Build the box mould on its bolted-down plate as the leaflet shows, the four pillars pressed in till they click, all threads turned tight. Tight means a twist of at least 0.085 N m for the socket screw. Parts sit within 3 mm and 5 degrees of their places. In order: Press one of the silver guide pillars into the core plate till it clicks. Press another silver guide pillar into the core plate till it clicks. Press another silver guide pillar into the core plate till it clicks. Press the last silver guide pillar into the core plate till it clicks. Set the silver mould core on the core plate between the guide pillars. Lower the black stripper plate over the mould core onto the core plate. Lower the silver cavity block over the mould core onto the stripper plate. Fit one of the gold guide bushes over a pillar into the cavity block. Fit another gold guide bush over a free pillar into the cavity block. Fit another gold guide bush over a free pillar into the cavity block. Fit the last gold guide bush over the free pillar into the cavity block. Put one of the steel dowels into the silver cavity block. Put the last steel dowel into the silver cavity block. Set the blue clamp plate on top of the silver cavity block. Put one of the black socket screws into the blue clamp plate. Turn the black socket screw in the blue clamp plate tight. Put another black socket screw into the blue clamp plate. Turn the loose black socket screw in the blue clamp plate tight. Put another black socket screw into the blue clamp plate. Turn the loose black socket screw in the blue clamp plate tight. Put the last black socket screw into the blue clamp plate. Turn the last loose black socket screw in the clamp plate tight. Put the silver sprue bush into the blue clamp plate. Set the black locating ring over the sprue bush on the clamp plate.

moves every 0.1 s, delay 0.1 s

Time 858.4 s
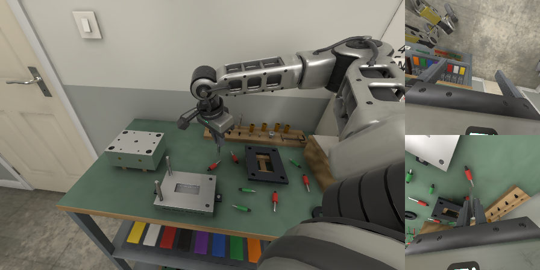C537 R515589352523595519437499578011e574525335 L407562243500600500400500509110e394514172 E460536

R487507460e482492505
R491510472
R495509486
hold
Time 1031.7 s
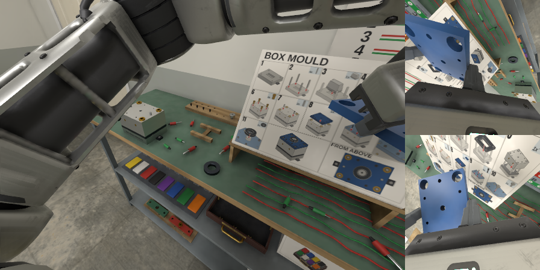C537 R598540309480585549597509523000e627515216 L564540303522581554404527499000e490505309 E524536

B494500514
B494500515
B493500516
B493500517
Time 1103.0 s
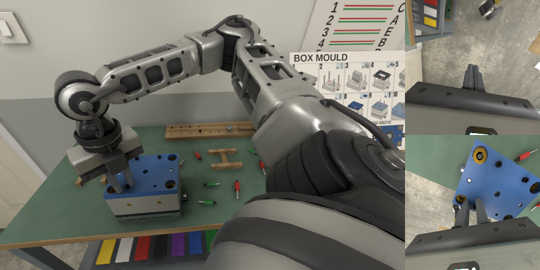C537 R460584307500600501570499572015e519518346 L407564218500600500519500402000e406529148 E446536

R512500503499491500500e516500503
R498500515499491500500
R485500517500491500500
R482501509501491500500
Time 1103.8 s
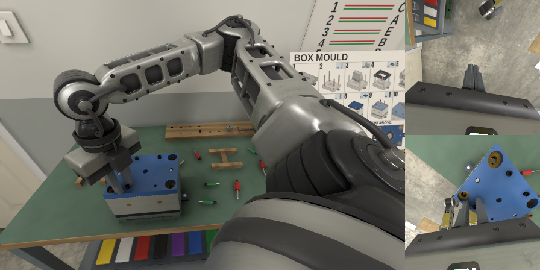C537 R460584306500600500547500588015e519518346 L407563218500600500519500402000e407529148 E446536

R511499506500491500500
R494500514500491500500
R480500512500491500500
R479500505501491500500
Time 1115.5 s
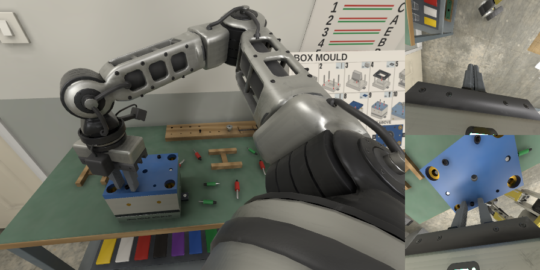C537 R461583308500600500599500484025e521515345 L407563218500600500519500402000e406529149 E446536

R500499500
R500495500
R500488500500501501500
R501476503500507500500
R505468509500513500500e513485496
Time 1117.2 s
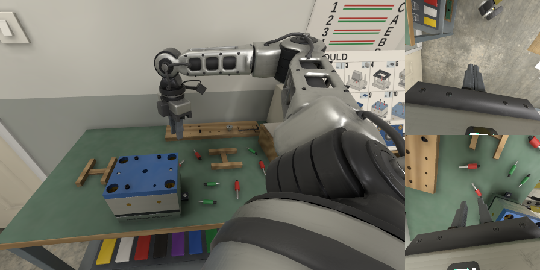C537 R483585360500600499559500419025e554526347 L407563218500600500519500402000e406529149 E446536

R521517549501517500500
R521517549501517500500
R521517549500517500500
R519517547500517500500
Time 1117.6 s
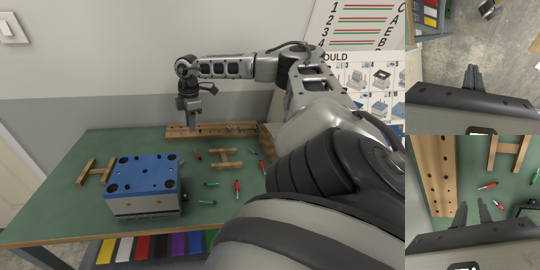C537 R492593381500600500537500407025e555530347 L407563218500600500519500402000e406529149 E446536

R516518538501515500500
R510518526501512500500
R504512513501507500500
hold
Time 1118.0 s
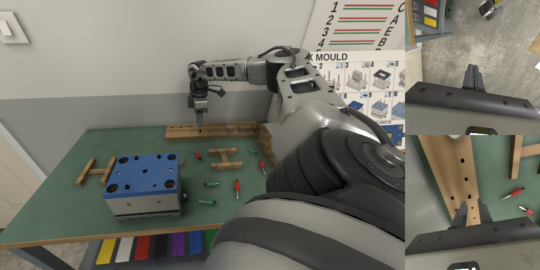C537 R499601398500600499515499401025e549532349 L407563218500600500519500402000e406529149 E446536

hold
hold
hold
R500506500
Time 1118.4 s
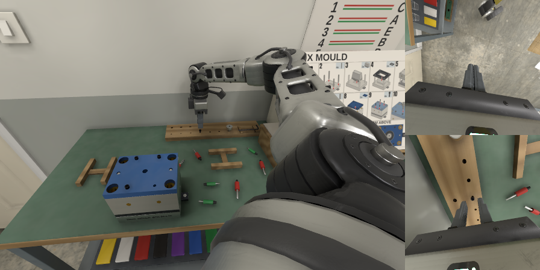C537 R499602399500600500513500401025e549532349 L407563218500600500519500402000e406529149 E446536

R501513499
R501515499
R500513500
R500509500
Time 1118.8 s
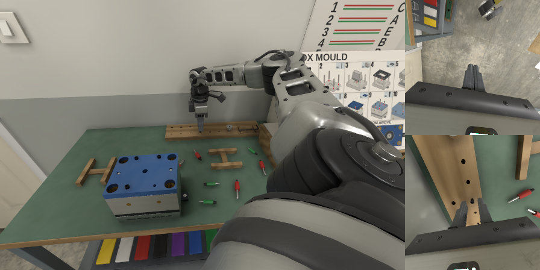C537 R499606399500600500513500401025e548533349 L407563218500600500519500402000e406529149 E446536

hold
hold
R500500500500500500475
hold
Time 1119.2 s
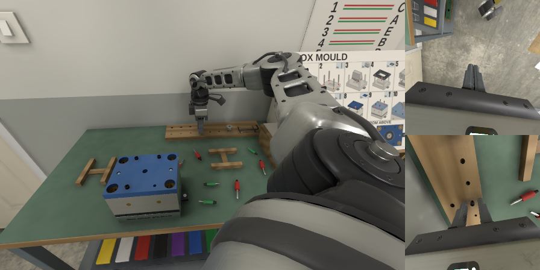C537 R499608399500600500513500401025e548534349 L407563218500600500519500402000e406529149 E446536

hold
hold
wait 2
R500492500
R500485500
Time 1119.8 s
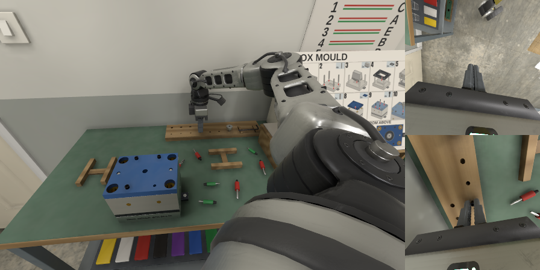C537 R499608399500600500513500401009e548534349 L407563218500600500519500402000e406529149 E446536

R499487500
R499493498500499500500
R493489490500492500500
R486481480500484500500
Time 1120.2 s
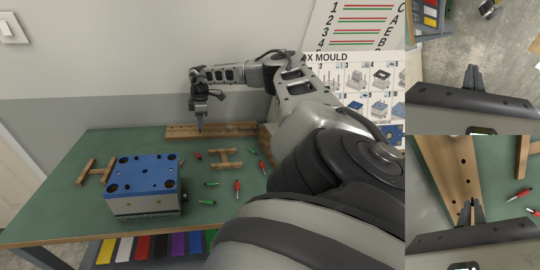C537 R499603398500600500514500401009e549533349 L407563218500600500519500402000e406529149 E446536

R479477469500478500500
R475478461499476500500
R473479458499475500500
R472478458500474500500
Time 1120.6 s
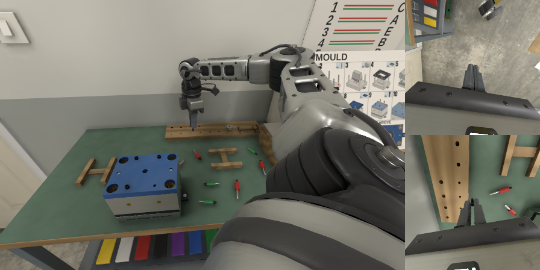C537 R491595386500600500542500409009e552531348 L407563218500600500519500402000e406529149 E446536

R472478458500474500500e491489501
R472478458499475500500e488487501
R472479458499475500500e485487501
R472479458499474500500e482487501
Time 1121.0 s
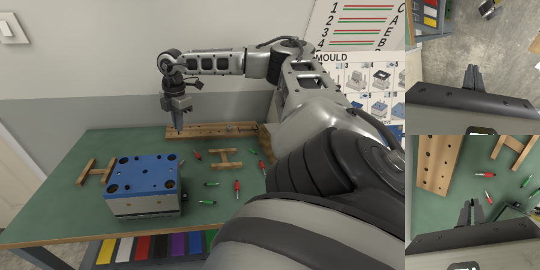C537 R481587370500600501569501428009e549527348 L407563218500600500519500402000e406529149 E446536

R472478458500474500500
R472478458500474500500
R473478458499475500500
R472478458499475500500
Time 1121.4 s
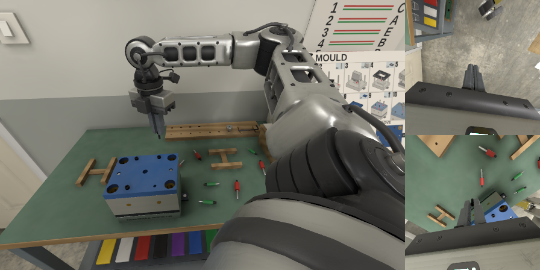C537 R468576350500600501593500464009e540521348 L407564218500600500519500402000e406529149 E446536

R472478459500475500500
R473478460500475500500e469482493
R476481464499478500500e472484492
R481485472499483500500
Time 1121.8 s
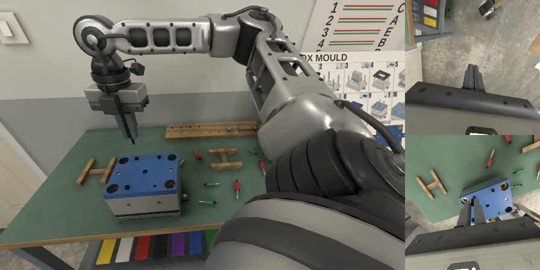C537 R458568334500600501600500496009e527514346 L407564218500600500519500402000e406529149 E446536

R489492484500490501500
hold
hold
hold
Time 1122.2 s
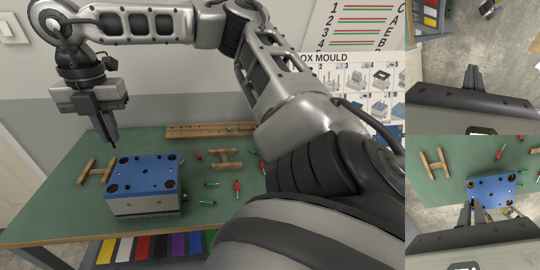C537 R451563324500600500598500517009e521511344 L407564218500600500519500402000e406529149 E446536

hold
B500500494
B500500482
B500500468
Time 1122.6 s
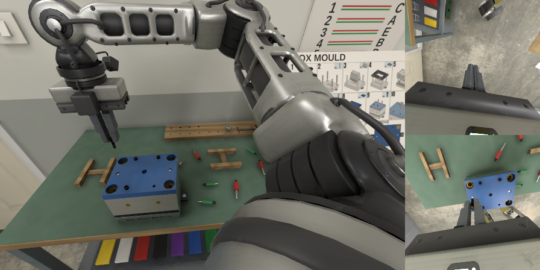C537 R451563324500600500599500517009e520511344 L407564218500600500519500402000e407529148 E446536

R501500501 L500500501 B500500455
L500500501 B500500445
R501500501 B500500436
L500500501 B500500430
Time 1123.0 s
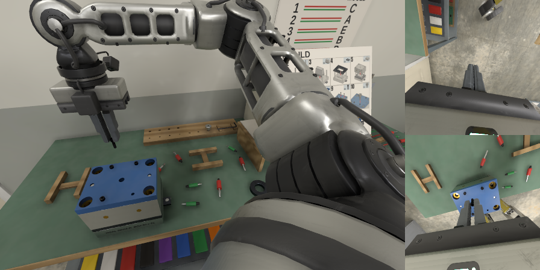C537 R452563324500600500599500517009e521511344 L407564218500600500519500402000e406529149 E446536

B500500426
R501500500 B500500424
B500500424
B500500427
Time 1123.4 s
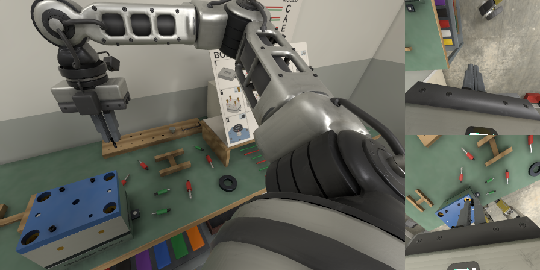C537 R452563324499600500599501517009e518511344 L407564218500600500519500402000e408529146 E446536

B500500433
B500500441
R499500500500500499500 B500500450
B500500461
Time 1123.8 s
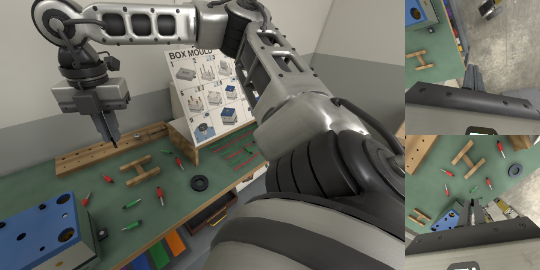C537 R452563324499600500599501517009e521511344 L407564218500600500519500402000e406529149 E446536

R499500499 L500500499 B500500474
B500500487
hold
L500500499
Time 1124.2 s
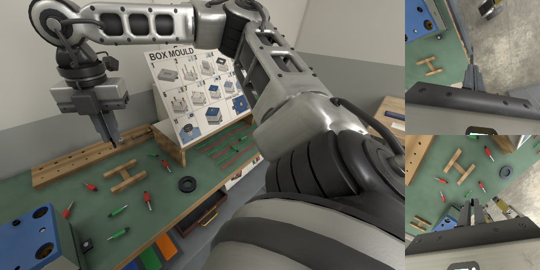C537 R452563324500600500599500517009e521511344 L407564218500600500519500402000e406529149 E446536

hold
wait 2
E503500
E520500
E548500
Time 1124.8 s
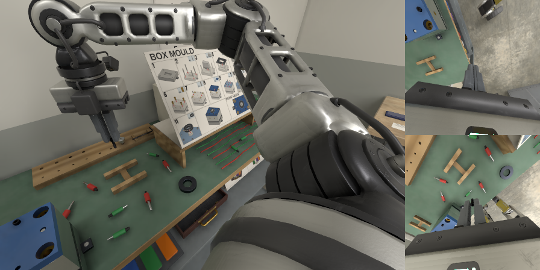C537 R452563324500600500599500517009e521511344 L407564218500600500518500402000e406529149 E446536

E583500
E613500
E635500
E646500
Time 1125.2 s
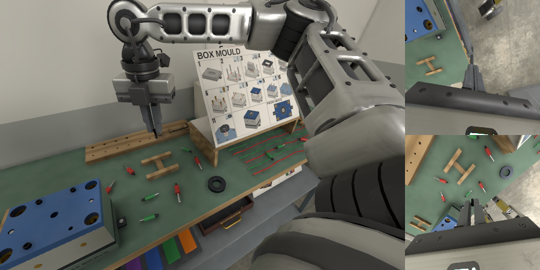C537 R481563335500600500599500488009e553511335 L408564246500600500490500401000e388529180 E463536

E644500
E629500
E603500
E568500
